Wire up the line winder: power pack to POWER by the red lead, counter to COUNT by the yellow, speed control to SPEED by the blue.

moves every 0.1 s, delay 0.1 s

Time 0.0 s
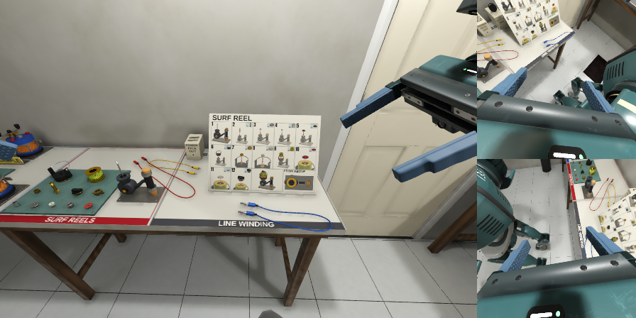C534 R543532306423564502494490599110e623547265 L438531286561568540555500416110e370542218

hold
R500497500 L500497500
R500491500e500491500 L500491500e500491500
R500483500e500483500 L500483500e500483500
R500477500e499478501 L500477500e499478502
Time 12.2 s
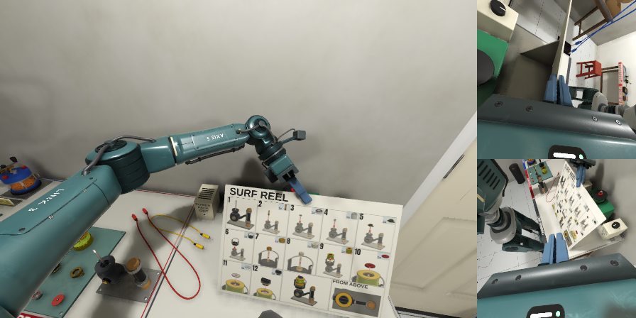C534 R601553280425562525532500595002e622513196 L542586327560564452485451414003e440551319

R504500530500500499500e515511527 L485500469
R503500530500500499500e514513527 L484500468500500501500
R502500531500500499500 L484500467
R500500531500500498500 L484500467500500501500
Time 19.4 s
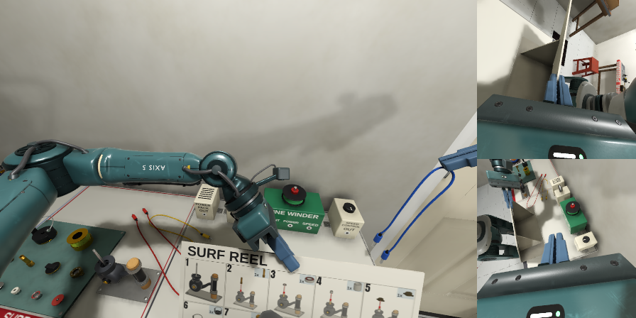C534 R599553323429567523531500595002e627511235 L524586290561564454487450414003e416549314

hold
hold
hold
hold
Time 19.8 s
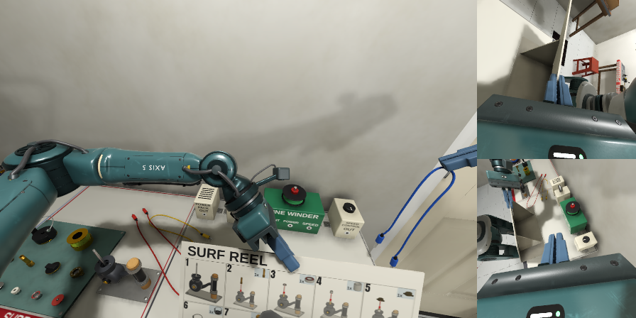C534 R599553323429567523531500595002e627511235 L524586290561564454487450414003e416549314

hold
hold
hold
hold
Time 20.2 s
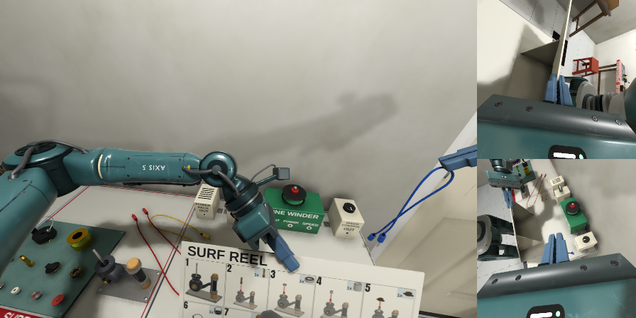C534 R599553323429567523531500595002e627511235 L524586290561564454487450414003e416549314

hold
hold
hold
hold
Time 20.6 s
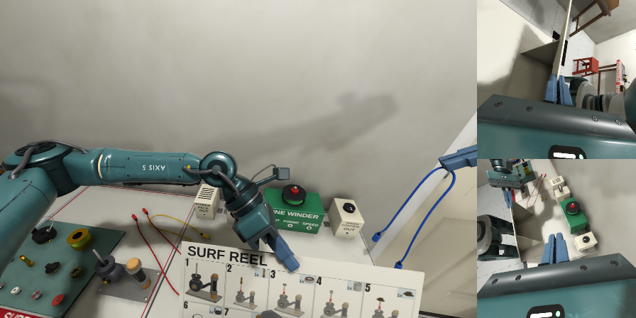C534 R599553323429567523531500595002e627511235 L524586290561564454487450414003e416549314

L500502500500500500526
hold
hold
L501499501
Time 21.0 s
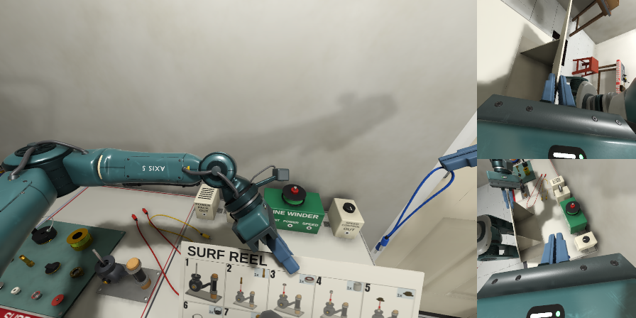C534 R598553323429567523531500595002e627511236 L524586290561564453487450414018e416550314

hold
hold
R496501503 L499495503
R490502507 L497486508
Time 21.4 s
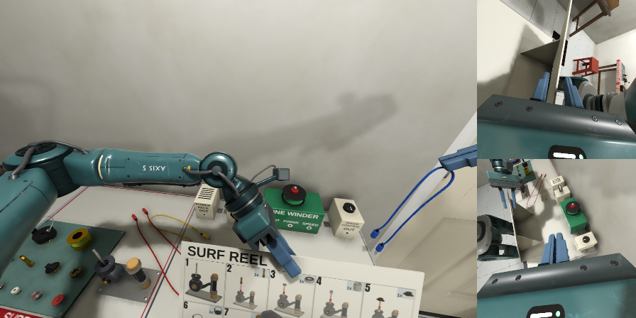C534 R598553323429567524531500595002e626510236 L524586290561564453487450414029e416549314

R485502510 L494479514501499501500
R483502512 L492475517501497502500
R482505512e497498507 L489477519503494503500e489479496
R483510511e496497511 L485488520506489505500e484477493
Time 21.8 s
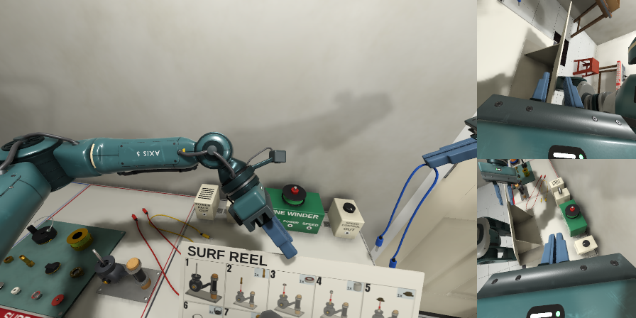C534 R592554328429567523531500595002e625509241 L522576296561566457491451413029e412543313

R486514507 L482497519508486505500e479480489
R491519500 L479503519509485505500
R492521494 L477505519509485505500
R489520490 L476506519509485505500
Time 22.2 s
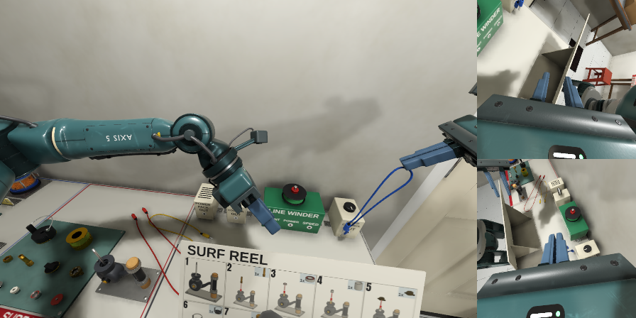C534 R586560329429567523531500595002e625509242 L513574305563575478513462408029e403534308

R486518487 L476509520509485505500
R484518486 L475510520509485504500
R487519485500501499500 L474510519508484504500
R493522482 L473510519508484504500
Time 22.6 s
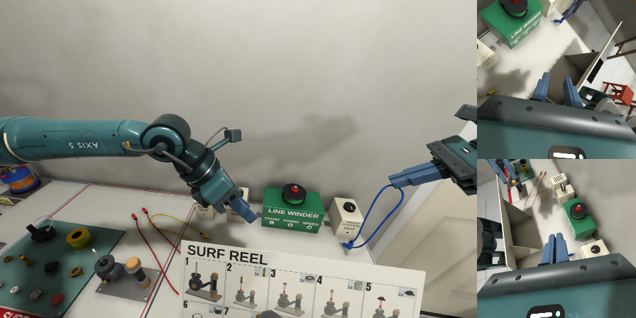C534 R580569324429567524532500595002e627512238 L502578314560580503537476410029e394532301

R500522480500501499500 L473511519508484503500
R506524477499502499500e508511480 L473512520508484503500
R509524475499503499500e508514475 L472512520507483502500
R509524473499503499500e506514473 L471513520506483502500
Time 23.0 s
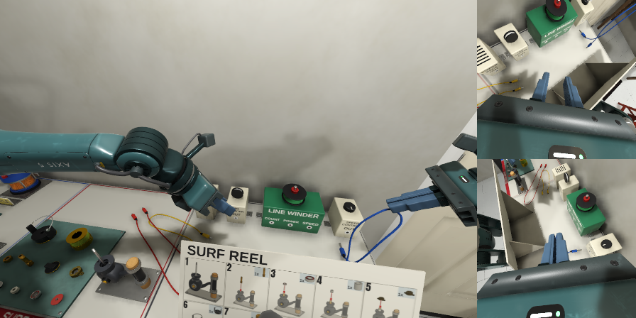C534 R581580314431568525534500594002e630519228 L491584322553581526559488420029e387534295

R508523470499503499500 L470513519506483502500
R507522469499504498500 L470513520506483502500
R506522467499504498500 L470514519506483501500
R507523466499504499500 L469514519505482501500
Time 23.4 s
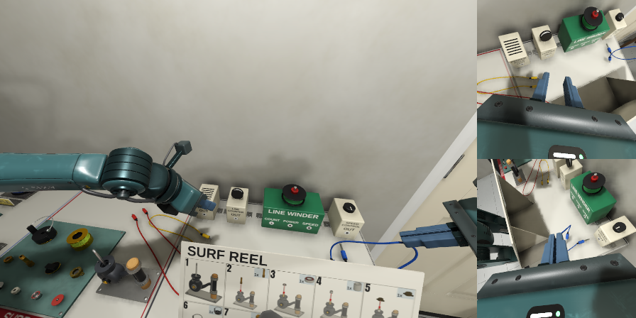C534 R584590301434569529540499592002e630519216 L478590331541579546577496437029e381538289

R506524467499504499500 L469514519504482501500
R504526468499503499500 L469514519504482500500e493505491
R502528469498503499500 L468515519503482500500
R500529471498504498500 L468515519502482500500
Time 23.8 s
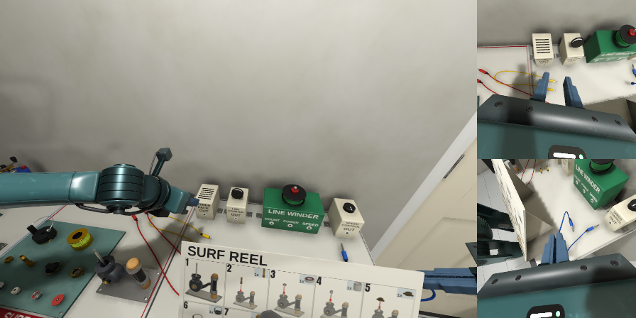C534 R586601287436570532545500589002e628515210 L464597339527576560592499460029e378542285

R498530473499503498500 L469516518501482500500
R497531473499503499500 L468516518501482501500
R496531474499503499500 L467516518500482501500
R496531474499503499500 L468517517500482500500
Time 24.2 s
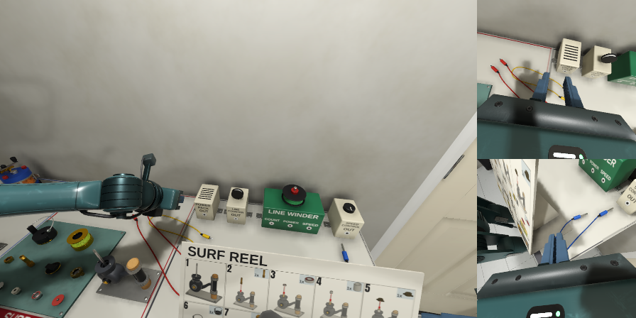C534 R585614275440572534550500587002e628518208 L450604348509575566599500486029e378545284

R496531476499503499500 L468517517500482500500
R496531479500504499500 L468517516499482500500e504503505
R495531482499504499500 L469517516499482500500e504502506
R494531485499503499500 L469518516499482500500e505504507
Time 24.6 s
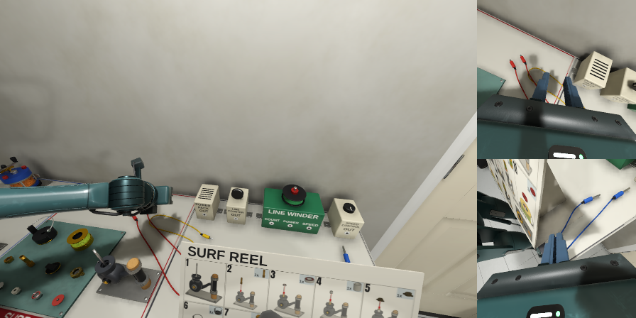C534 R583627265442573537554500584002e630526206 L436611355491576564599500514029e379547285

R494531487499503499500 L469519516499482500500e506505508
R495530490499503499500 L469519516499482500500e507505509
R495525492499503499500 L471518515500482500500e508505510
R496520494 L472519514500482499500
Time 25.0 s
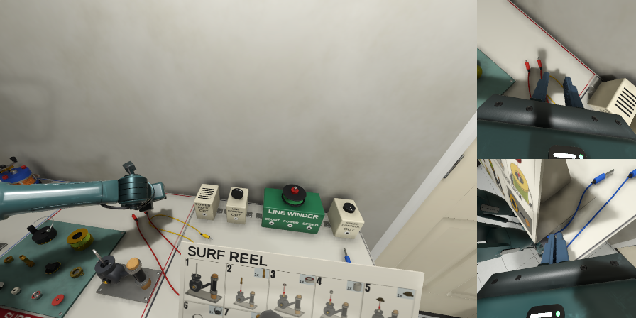C534 R581641260445574539558500581002e632536207 L422620363474577558591500541029e382549289

R497513496500501499500 L473520513499482499500
R499506498 L475520512499482500500
R500501499 L479519509500483500500
L485516506500485500500
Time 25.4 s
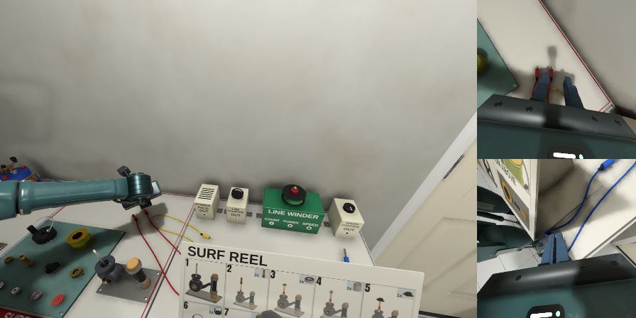C534 R580645258446575540559500581002e632539208 L411629368459578548577500564029e387553294

L491511503500490500500
L497505501500496500500
hold
hold
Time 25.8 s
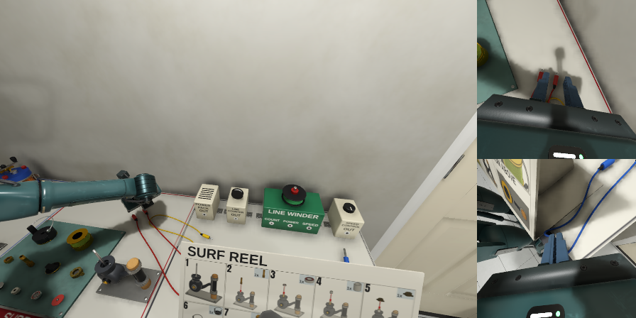C534 R580645258446575540559500581002e632539208 L408633370454578543568500573029e389555296

hold
Le502492504
L500500501e505486508
L501499501e505485507
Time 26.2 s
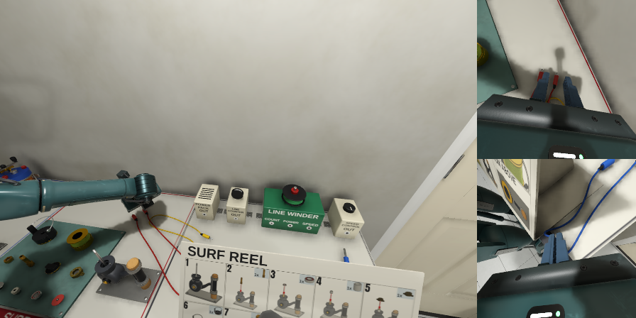C534 R580645258446575540559500581002e632538207 L408632370454578543568500573029e390551298

Le505485506
L501500500e507484508
L501500501e508484508
Le506487507
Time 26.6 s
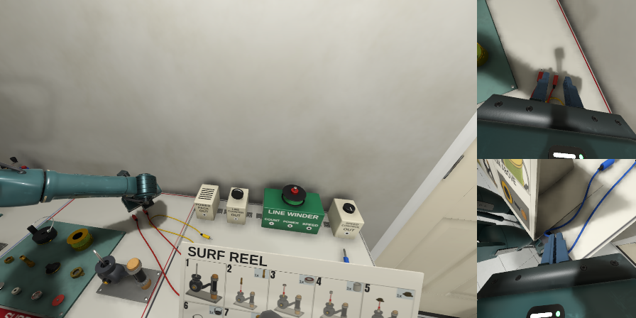C534 R580645258446574540559500581002e632539208 L408633370454578543568500573029e393545301

hold
hold
hold
L500500500501500500500
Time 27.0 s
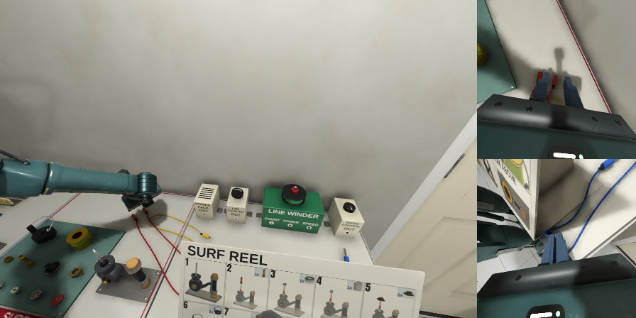C534 R580644258446575540559500581002e632538207 L408632370454578542568501573029e394543302

hold
L499504501
L499511502e501510500
L499518503500501500500e502516501
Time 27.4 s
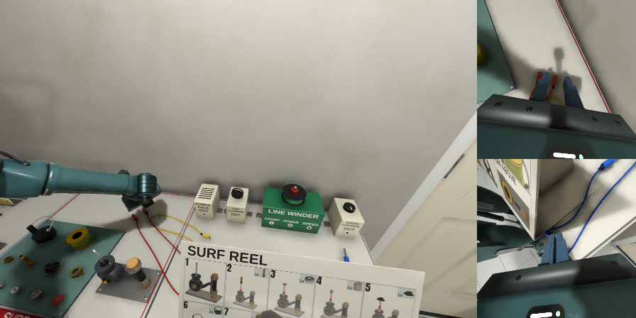C534 R580645258446574540559500581002e632538207 L407633370454577543568500573029e394545302

L498522503
L499522503500501500500
L500519502
L500516500
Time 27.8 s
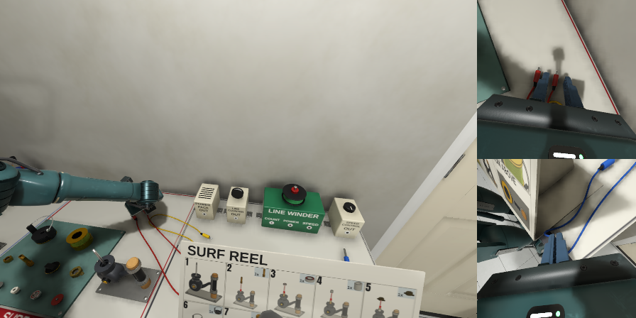C534 R580644258446574540559500581002e632538207 L407642371454578543569500573029e396551304

L500514500
L500511500
hold
hold
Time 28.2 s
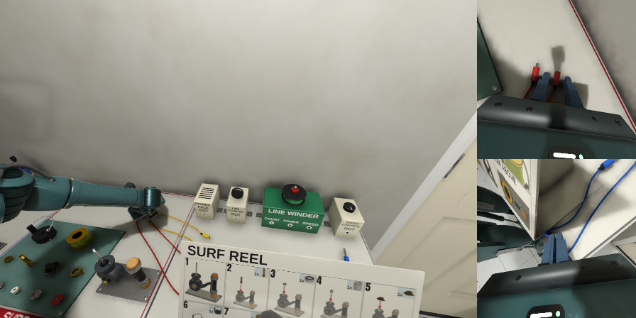C534 R580644258446574540559500581002e632538208 L407647372454577544569500573029e398554305

hold
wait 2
R500500501500500500526 L500504500499501499471
hold
hold
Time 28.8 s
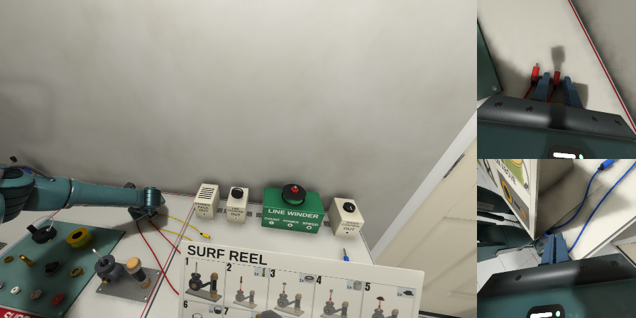C534 R580644258446574540559500581012e632538208 L407647372454578544569500572018e398553304

R499500500
hold
hold
R502496502 L499499500500500500500
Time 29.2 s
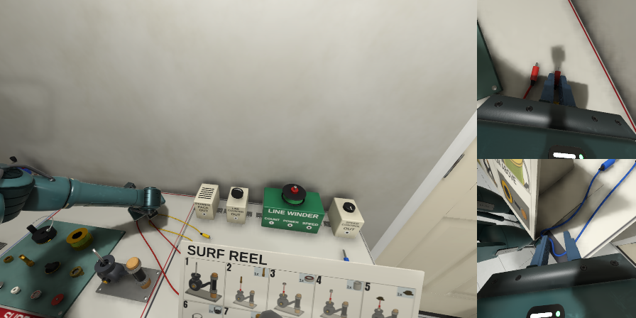C534 R580644258446574540559500581028e632538208 L407647372455578544569500572010e398553304

R505488506 L500487499
R510480512 L507473496500502501500
R516473521500501500500 L521465490500506500500e491479495
R520469529499501500500 L534468486500508500500e493480496
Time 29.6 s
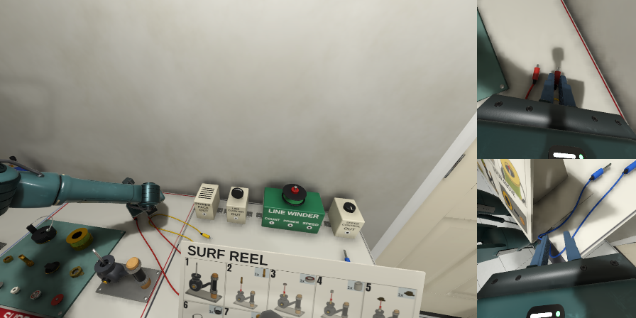C534 R583638262447575540559500580028e632534207 L410639370455577545571500570010e395550303

R519468535499501500500e497487503 L542474484499509499500e500485501
R516469540499502499500e498482511 L547480483498509499500e505489505
R515469543e499483519 L551482485498509498500e511491509
R511471544499502500500 L552487486497509498500e516495512
